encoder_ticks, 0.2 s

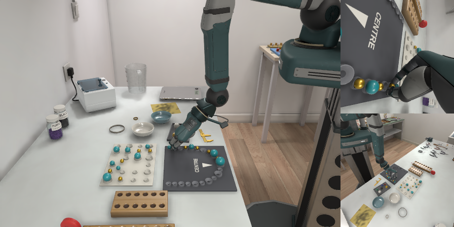R joints -34 67 119 -50 -50, 460 250 25, 50 -22 -84, 31 95 -6, 4, tips 16 33 125, 16 59 126, 7 44 67. Torso joints 769. Camera 172 1036 570, 33 -83 -44, -93 -36 -1
1662,2809,3397,1475,1481,4,16,33,125,16,59,126,7,44,67,769

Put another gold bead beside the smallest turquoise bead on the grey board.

1662,2809,3397,1475,1481,10,16,28,125,15,65,126,7,44,69,769
